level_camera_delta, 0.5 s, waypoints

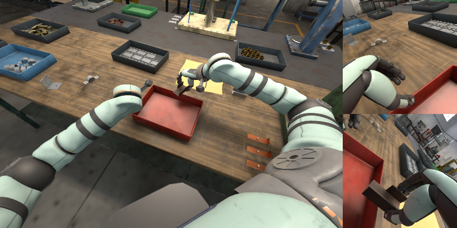R 77 408 459, -12 98 13, -69 -18 70, 32, tips 13 15 104, 18 59 105, 3 60 105. L -125 429 395, 33 83 44, 83 -3 -55, 31, tips 12 -18 104, 18 -61 106, 4 -61 106. Camera 495, 4 81 59, 100 -5 0

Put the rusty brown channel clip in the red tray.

R457518444499462501485t501516497i500490497m500495499 L505500498501501498501t500500500i500500500m500500500
